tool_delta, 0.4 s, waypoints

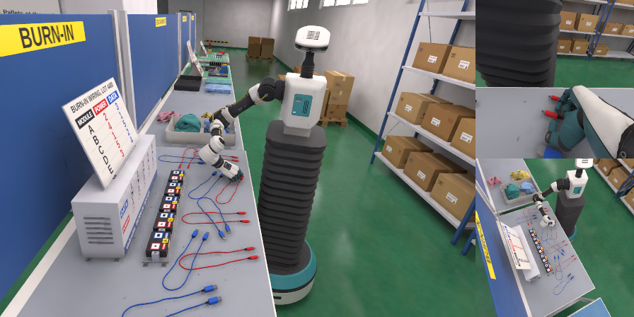R 36 766 1322, 16 86 48, 95 0 -32, 11, tips 17 28 106, 18 65 108, 6 43 74, -10 40 66, -21 40 60. Base. Camera 1619, 3 44 90, 100 -8 0

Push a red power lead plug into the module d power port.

R496499511500500500496t500504500i500495500m500501500r500500500l499500500 B500500500
